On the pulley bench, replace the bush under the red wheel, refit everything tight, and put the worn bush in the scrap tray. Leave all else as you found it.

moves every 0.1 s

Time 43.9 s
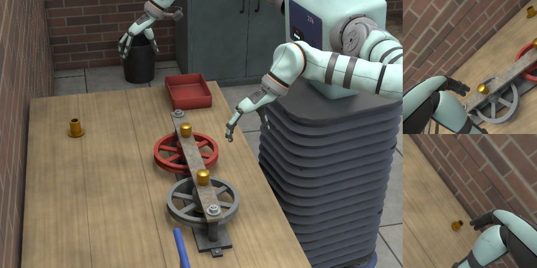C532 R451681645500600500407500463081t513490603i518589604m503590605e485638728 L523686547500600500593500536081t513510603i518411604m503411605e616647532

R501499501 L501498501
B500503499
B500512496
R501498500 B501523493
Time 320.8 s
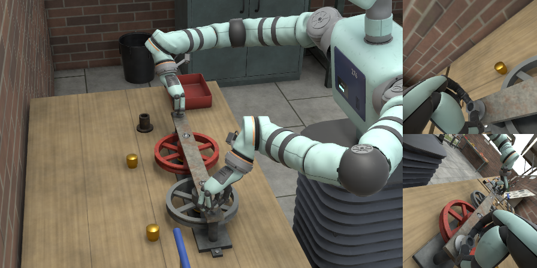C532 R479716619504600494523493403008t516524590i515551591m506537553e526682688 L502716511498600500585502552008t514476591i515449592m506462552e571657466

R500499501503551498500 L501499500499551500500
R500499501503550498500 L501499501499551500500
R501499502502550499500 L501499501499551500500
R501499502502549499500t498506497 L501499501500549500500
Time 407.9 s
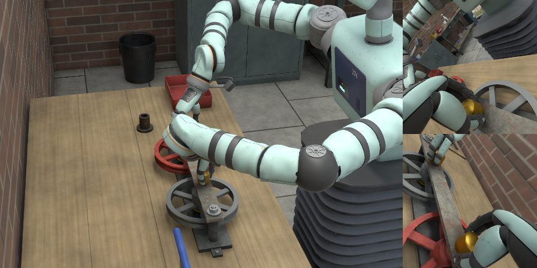C532 R486713592500600501434500425036t513515604i518564605m503563605e519659681 L498714538500600500465500406021t516478604i521445605m504442605e551668484

R499498500499475500500 Lt490470486i496517493
R499498500499491500500 Lt489472487i496515494m501514494
Lt488475489i496514495
Lt489476490i497514495m501513495
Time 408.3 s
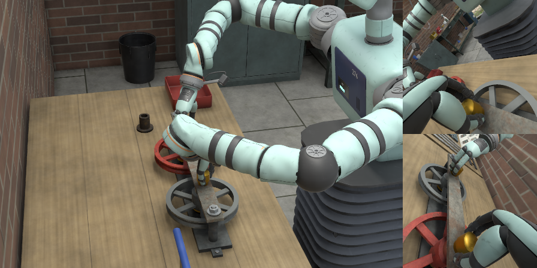C532 R485713592499600500453500412035t513516604i518563605m503563605e519659682 L498714538500600500465500406022t515477604i520444605m504441605e551668484

R501499500
Li498515495
Rt500504500i500495500m500495500 Lt489475489i498516494m501514494
R500499500500502500500
R500499501500504500500t500504500i500495500m500495500
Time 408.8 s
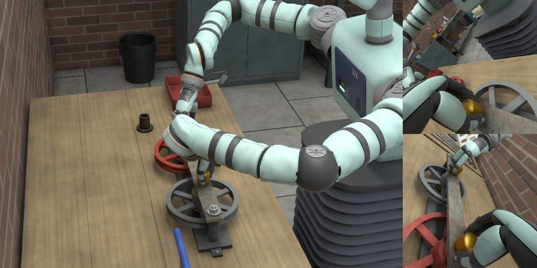C532 R486713592499600500451500413029t513518604i518559606m503559605e519659682 L498714538500600500465500406022t515477604i520445605m505441605e551668484

R500499501500505500500t500499500
R500500501501511500500t501518495i499487496m500494497 Lt489473488i497517494
R500500500501520500500t504536484i499475490m500487495 Lt489472487m500515494
R500499500500526500500t507547472i498467483m501482492 Li498518493
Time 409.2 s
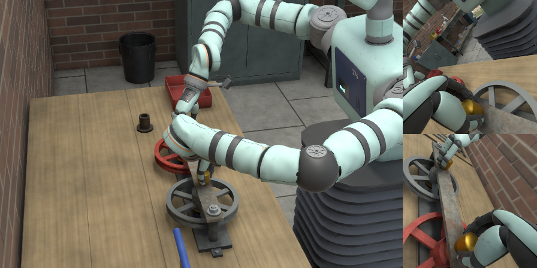C532 R486713592500600501433500426024t510521604i521556605m503558605e519659681 L498714538500600500465500406022t514477604i519445605m505441605e551668484

R500499501499529500500t508545473i497469485 Lm500516494
R499499501500530500500t511546472i495469484m501480492 Lt490471487i498519493
R499498501500530500500t514544473i495470484
R498498502500524500500t516541477i496474487m499481492e494493485 Li497517494
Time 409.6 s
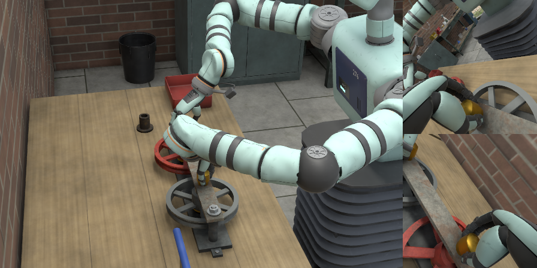C532 R486713591500600500408500460021t501523602i520553604m505559605e516658676 L498714538500600500464500407022t513477604i518445605m505440605e551668484

R498498504500512500500t518536483i496479491m498484494
Rt521530488i496485494m498487495
Rt522523492i496490496m499489496 Lt491473488i499519493m500517493
Rt518515497i493493498m500492498
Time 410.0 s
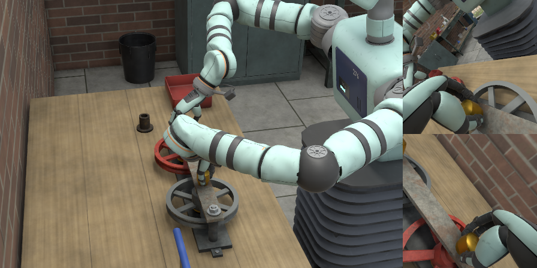C532 R486713591500600500406500465023t506522603i521554605m503560606e515656674 L498714538500600500464500407021t513477604i520446605m505440605e551668484

R498499503t508508499i498495499m500496499 Lt495486495i499509497m500509497
Rt493501499i503498500m500499500 L496498502500499500500t501500500i498498500m500501500
R498499505500500500500t488499499i502499500m501500500 Lt500501500i498497500m500499500
Rt490499499i502501500m501501500 L497498503t499502500i499498500m500499500
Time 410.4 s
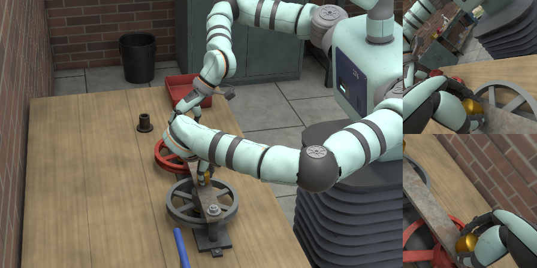C532 R486713592499600500406499465026t507520604i523555606m503561606e516656674 L497714538500600501465500406026t515478604i520442605m505438606e551668485

R499497503t494500498i501501499m500502499 L498496503t498502500i499499500m500499500
R500492502500501500500t498499499i501501499m500503499 L500491502499500500500t498502500i499499500m500498500
R501486501t503492500i499508500m500508500 L501485501t498507500i498494500m500495500
R502481500t507491501i496511500m500506500 L502480500500500500500t499508500i498494500m499497500
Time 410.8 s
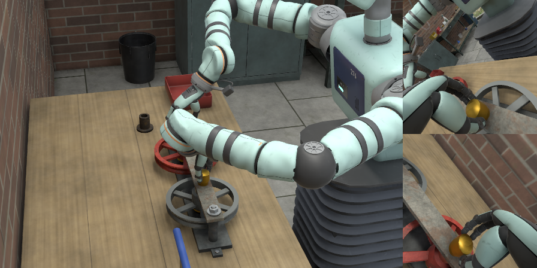C532 R485710592499600500406499466034t505516603i524560605m503566605e516654674 L497710538500600500464500407034t513483604i519438605m505435606e550666485

R502475508500501500500t508494501i496508500m500503500 L502472495500492500500t499506500i498494499
R499470522501502500500t505499501i496503500m500498500 L500461486500479500500t500502501i499498500e513476484
R495474537500504500500t503501501i497500500 L497461471500466500500
R493485550500505499500 L495473454501457500500t500499500i500501500
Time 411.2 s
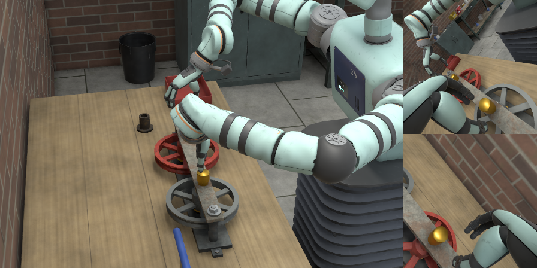C532 R483699604499600500405499470041t512512604i519565605m503565605e521648682 L495695529500600499502499400040t512487605i518434605m504434606e557657477

R492494557500505499500t501501500 L494486443501452500500
R491497559500505500500t501501500 L493494439500450500500
R491499556501505500500 L492498438500448500500
R493499550501504500500 L492499439500447500500e533485485
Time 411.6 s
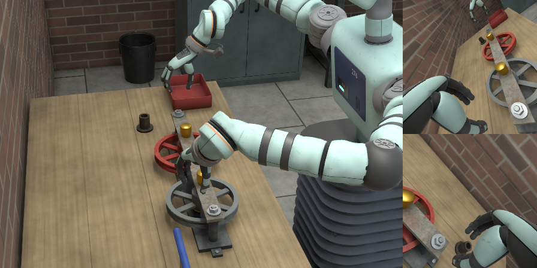C532 R480699626500600500403500476040t512513604i518565605m503565605e535646700 L492693506500600500564500423039t512486604i518435605m504434606e575652465

R495498539501503500500 L492499439499448500500e525483491
R496498527500502500500 L493499438499449500500
R498499516 L493503441499454500500
R499499506 L493507448499461501500
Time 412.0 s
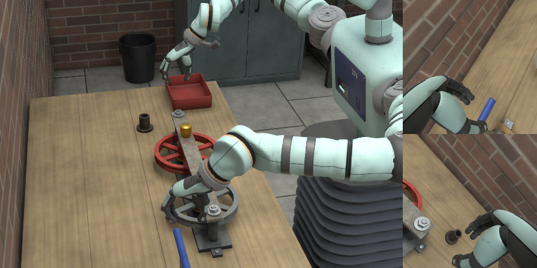C532 R478698639500600500402500479039t512513604i518565605m503565605e543645706 L488694476500600501600500495039t512486604i518435605m504434606e584646462

R500499501 L495511461499471501500
L497514478499481500500
L499512491499490500500
L501505498499496500500
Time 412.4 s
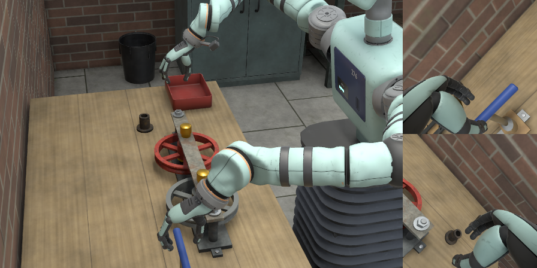C532 R478698639500600500402500479039t513513604i518565605m503565605e543645706 L486700467500600501598500521039t512486604i518435605m504434606e583647462

hold
hold
hold
L500505501t500495500i500505500m499506499
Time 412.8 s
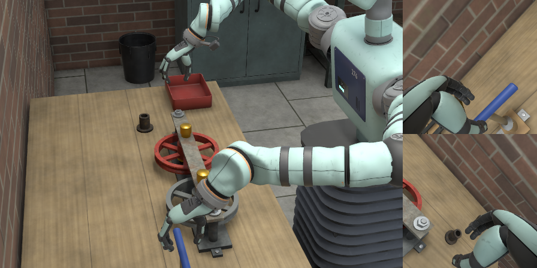C532 R478698639500600500402500479039t513513604i518565605m503565605e543645706 L487700467500600500598500521039t512486604i518435605m504434606e583647462

L500512502
L501515502
L501514501t500501500i500499500m501500500
L501511500t501492499i500505500m500502500
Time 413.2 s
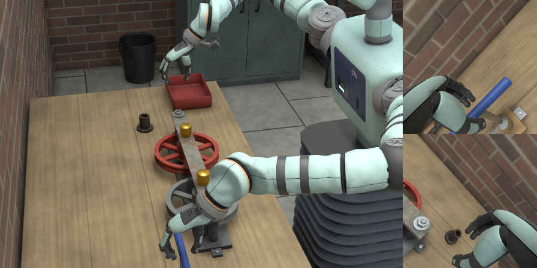C532 R478698639500600500402500479039t513513604i518565605m503565605e543645706 L486707468500600500598500521031t512483604i518439605m504439605e582649462

L501506500t500499500i500501500
L501502501t501492499i500505500
Lt501482495i500512497m500507498
Lt500496500i500503500m500501500
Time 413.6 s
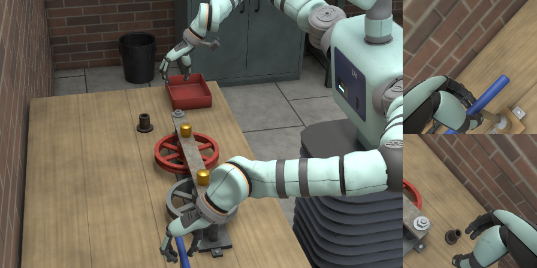C532 R478698639500600500402500479039t513513604i518565605m503565605e543645706 L486708468500600500598500521014t513472603i518447604m503444604e582650462

Lt499505501i500497500
Lt500498502i500506500m500507501
Lt501489500m500510499
Lt502486499i500508500m500511498
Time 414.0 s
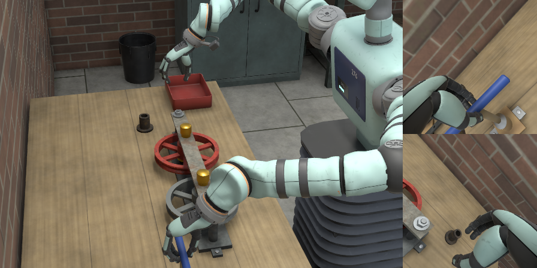C532 R478698639500600500402500479039t513513604i518565605m503565605e543645706 L486708468500600500598500521012t513473605i518448605m503448605e582650462

Lt502485497i500509499m501512496
Lt503479494m501512496
Lt502475491i500510498
Lt502473490i500510498
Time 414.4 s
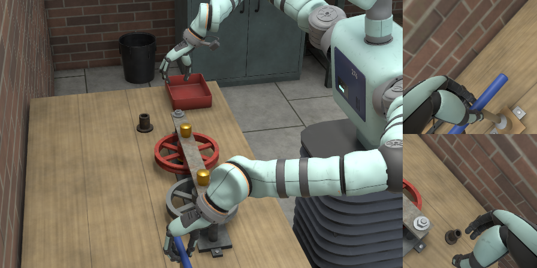C532 R478698639500600500402500479039t513513604i518565605m503565605e543645706 L486708468500600500598500521010t514471606i519448607m503449606e582650462

Lt501472489i500511497
Lt500471488
hold
hold
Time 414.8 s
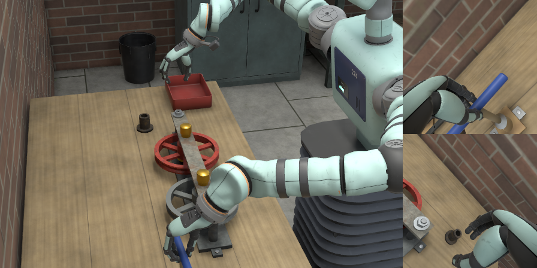C532 R478698639500600500402500479039t513513604i518565605m503565605e543645706 L486708468500600500598500521009t514470606i520448607m503449606e582650462

L501492500
L501485500
L501479501
L502473501
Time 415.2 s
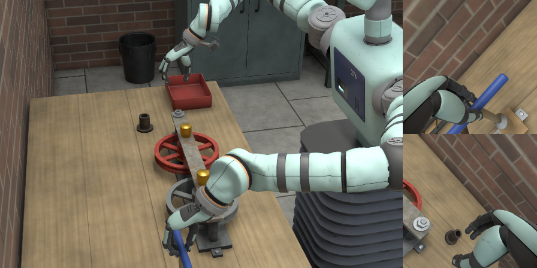C532 R478699639500600500402500479039t513513604i518565605m503565605e543645706 L486703468500600500598500521010t514470606i520447607m503448607e582649462

Re498502499 L503465502500497500500e499486503
L503457505500493500500e499483504
L505451514500489500500e499482505
Re497498498 L508449523500487500500e498480507
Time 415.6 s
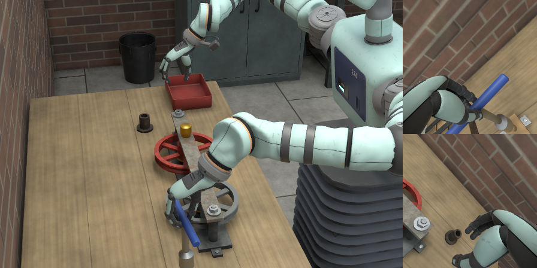C532 R478699639500600500402500479039t513513604i518565605m503565605e543645706 L488685471500600500594500533010t514470606i520447607m503448607e584642463

L513459536500485500500e496479508
L518472548500484500500
L521486555500484499500
L521494557500485499500
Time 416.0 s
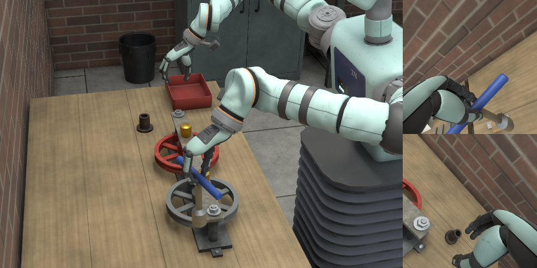C532 R478698639500600500402500479039t513513604i518565605m503565605e543644706 L495675492500600500584500554010t514470606i520447607m503448607e582633466

L519498553500486499500
L517499546500489500500
L514499535500492500500
L510500524501495499500
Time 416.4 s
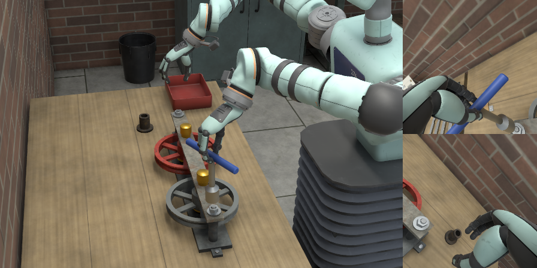C532 R478699640500600500402500479039t513513604i518565605m503565605e543644706 L502676510499600499575501566010t514470606i520447607m503448607e575627472

L506502512
L503504504
L501505500500500500500
L501505499
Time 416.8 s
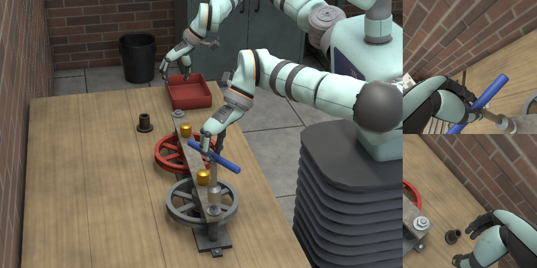C532 R478698639500600500402500479039t513513604i518565605m503565605e543644706 L502679511500600500574500567010t514470606i520447607m503448607e573627474

L502504500
L502503500
L501501500
hold
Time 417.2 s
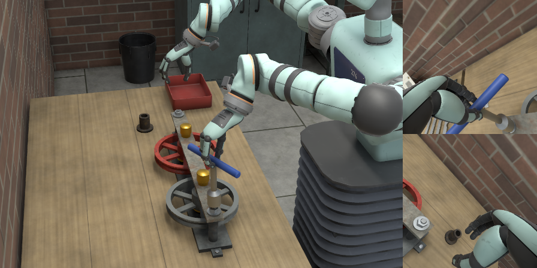C532 R478698639500600500402500479039t513513604i518565605m503565605e543644706 L502681511500600500575500567010t514470606i520447607m503448607e573628473

hold
hold
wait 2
L502496500
hold
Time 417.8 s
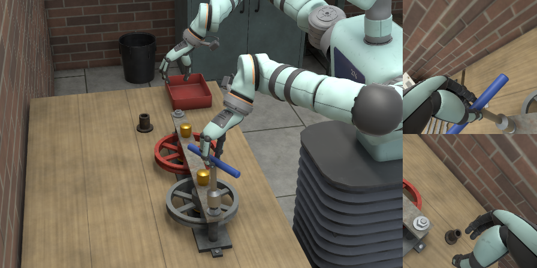C532 R478699639500600500402500479039t513513604i518565605m503565605e543644706 L502681511500600500575500567010t514470606i520447607m503448607e573628473

hold
L502497500
hold
hold
L501498500
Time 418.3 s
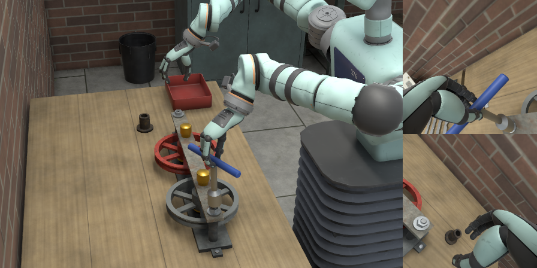C532 R478698639500600500402500479039t513513604i518565605m503565605e543644706 L502681511500600500575500567010t514470606i520447607m503448607e573628473

L501499500
L501499499500501500500
L501499498
L501500498500501500500
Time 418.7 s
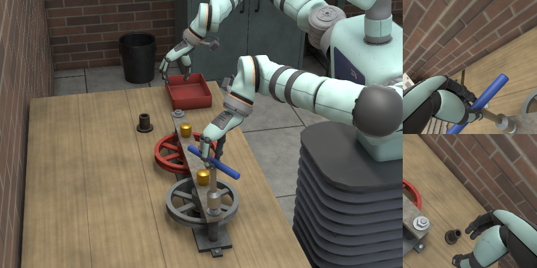C532 R478699639500600500402500479039t513513604i518565605m503565605e543644706 L502682511500600500575500566010t514470606i520447607m503448607e573629473

L501500499500501500500
L501499499
L501499499500501501500
L502500500
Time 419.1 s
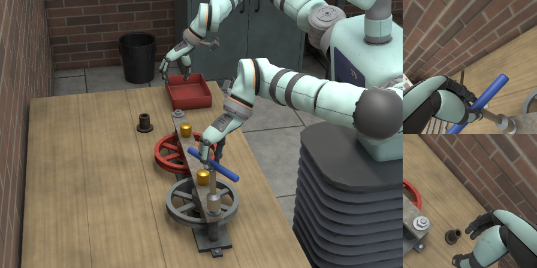C532 R478699639500600500402500479039t513513604i518565605m503565605e543644706 L502683510500600500576500565010t514470606i520447607m503448607e573629472

L502500500500500500500
L502500500
L501501501
hold
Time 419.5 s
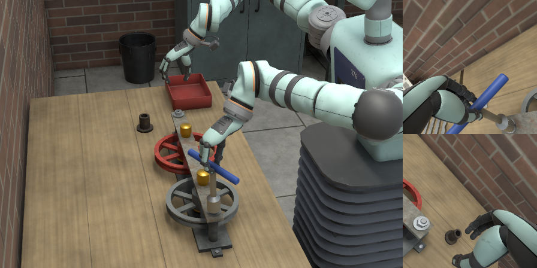C532 R478698639500600500402500479039t513513604i518565605m503565605e543644706 L502684510500600500576500565010t514470606i520447607m503448607e573630472

hold
hold
hold
L502501500500501500500t498496499i499506499m500507498
L502504500500503500500t501500500i500501500m500501500
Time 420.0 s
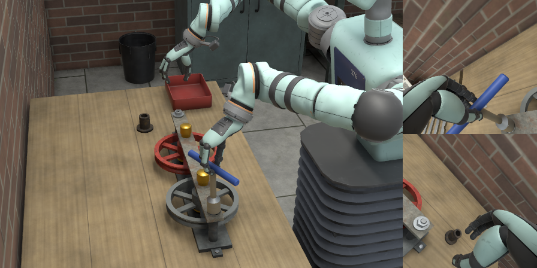C532 R478698639500600500402500479039t513513604i518565605m503565605e543644706 L502685510500600500577500564011t513471606i520448607m503448607e573630472

L501504500500506500500t500501500i500499500m500499500
L501504500500511500500i500497500m500497500
L501503500500518500500t500500499i500497500m500496500
L501500499500525500500t500502500i500496500m500496500
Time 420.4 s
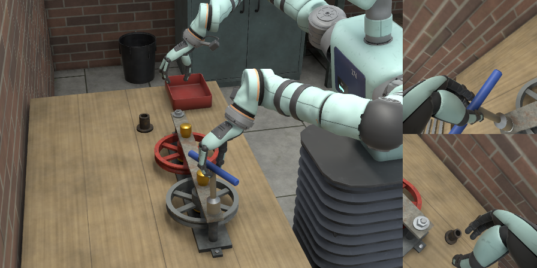C532 R478699640500600500402500479039t513513604i518565605m503565605e543644706 L502687511500600500589500546015t514472606i520445607m503445607e575634469

L501499500501531501500t499509499i499495499m500493499
L501498501501535501500t499514497i498492498m500490498
L501498501500536500500t499519496i498489498m500487498e516506491
L501498501500536500500t499519498i499486499m500484499
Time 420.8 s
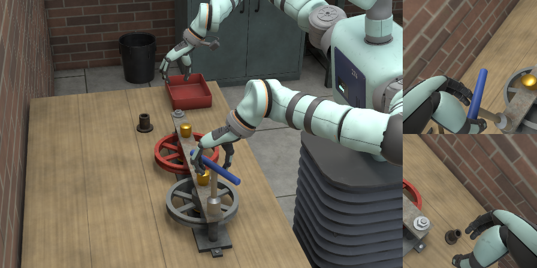C532 R478698639500600500402500479039t513513604i518565605m503565605e543644706 L502687511501600500600499496040t513487603i518436606m503434605e583638464

L501498501500536501500t500516500i499484500m500483500
L502499500500537501500i499487500
L502499500500537500500t500505501m500495500
L501498500500536500500
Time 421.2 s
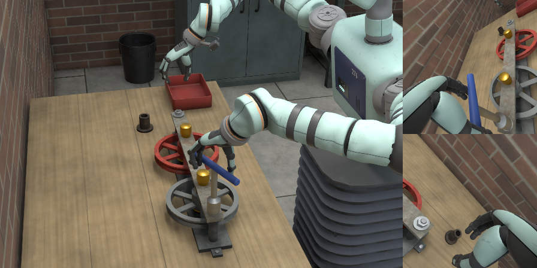C532 R478698639500600500402500479039t513513604i518565605m503565605e543644706 L502687511500600500583500444067t515500604i516421605m503420605e586641462

L501498501500537500500m500501500
L502499501500538500500t496500500i502500500
L503499501500538500500t494500500
L503499501500536501500t491500500
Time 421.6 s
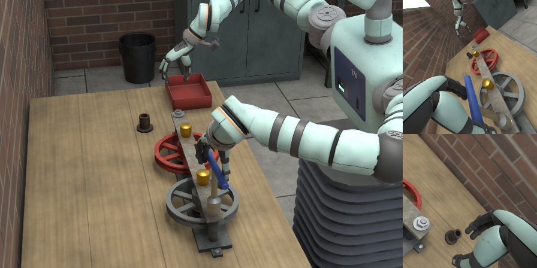C532 R478699639500600500402500479039t513513604i518565605m503565605e543644706 L502687511500600500542500409067t520500605i513420605m503421605e579647463

L503499501500530501500t489500500i505502500
L503499501500523500500t487500499
L504499501500514500500t484500499i508502500
Lt489494500i507505501m501502500
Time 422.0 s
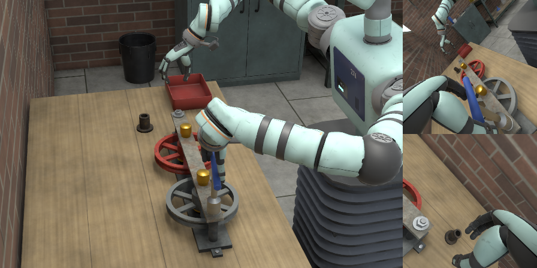C532 R477699639500600500402500479039t513513604i518565605m503565605e543644706 L502687511500600500520500402067t522500604i512421604m502421605e574649466

Lt491485501i506510502m501506500
hold
L504499501500502500500t491492501i506506502m501503500
L504499501500487500500t490496500i506505501m501500500
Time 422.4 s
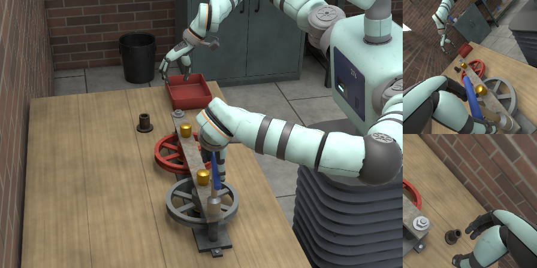C532 R478699639500600500402500479039t513513604i518565605m503565605e543644706 L502687511500600500524500403060t522496605i512421605m503424605e574649466

L504499501500470500500t490499500i506504501e519490492
L503499500499457500500t493500500i504503501m501499500
L502499499500453501500t497502500i502501500
L501498500501469501500t499506500i501497500m500498500
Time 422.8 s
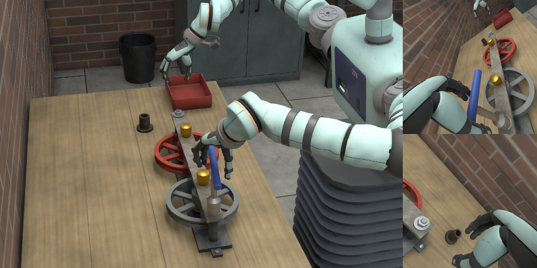C532 R478698639500600500402500479039t513513604i518565605m503565605e543644706 L503687511500600500575500434059t514496605i517424606m504423605e584643462

Lt499505499m500498500
hold
L501499500500500501500
hold
